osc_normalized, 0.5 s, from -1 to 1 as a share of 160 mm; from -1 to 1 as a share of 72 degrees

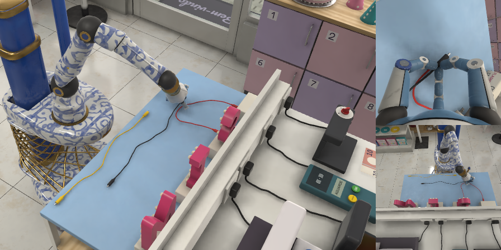R 483 250 24, 1 55 -84, 88 39 27, 6, tips 0 -11 133, 11 6 132, -8 6 133. Base. Camera 1065 -895 1225, -30 62 -72, 86 50 8

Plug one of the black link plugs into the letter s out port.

[-0.001, 0.000, 0.096, 0.000, 0.000, 0.000, 1.00, 0.000, 0.005, 0.000, -0.013, -0.003, 0.001, 0.017, -0.006, -0.004, 0.000, 0.000, 0.000]
